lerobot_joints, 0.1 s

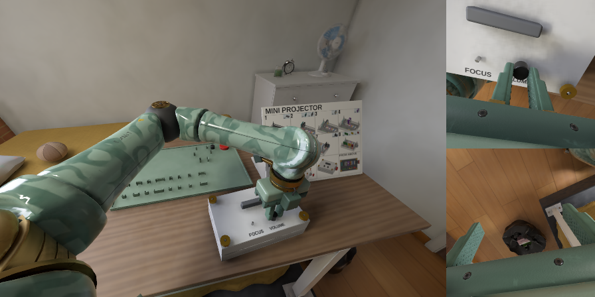R joints 65 85 -35 115 146 -137 47, 401 -442 981, 0 0 -100, -56 83 0, 110. L joints 103 29 -92 108 124 -107 -14, 467 87 894, -1 0 -100, 79 -61 0, 21. Torso joints 233. Base. Head 36 35. Camera 184 51 1283, 66 47 -58, 58 -81 0
{"right_j1.pos": 65.1, "right_j2.pos": 85.1, "right_j3.pos": -35.2, "right_j4.pos": 115.1, "right_j5.pos": 146.3, "right_j6.pos": -136.5, "right_j7.pos": 46.8, "right_grip.pos": 100, "left_j1.pos": 103.2, "left_j2.pos": 28.6, "left_j3.pos": -92.1, "left_j4.pos": 108.0, "left_j5.pos": 124.1, "left_j6.pos": -106.9, "left_j7.pos": -14.3, "left_grip.pos": 19, "t1.pos": 233.0, "forward.pos": 0.0, "left.pos": 0.0, "turn_left.pos": 0.0, "pan.pos": 35.5, "tilt.pos": 35.4}

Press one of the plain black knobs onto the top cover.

{"right_j1.pos": 65.1, "right_j2.pos": 85.0, "right_j3.pos": -35.2, "right_j4.pos": 115.1, "right_j5.pos": 146.3, "right_j6.pos": -136.6, "right_j7.pos": 46.8, "right_grip.pos": 100, "left_j1.pos": 102.6, "left_j2.pos": 28.4, "left_j3.pos": -92.2, "left_j4.pos": 107.9, "left_j5.pos": 123.4, "left_j6.pos": -106.6, "left_j7.pos": -14.5, "left_grip.pos": 0, "t1.pos": 233.0, "forward.pos": 0.0, "left.pos": 0.1, "turn_left.pos": 0.0, "pan.pos": 35.5, "tilt.pos": 35.4}
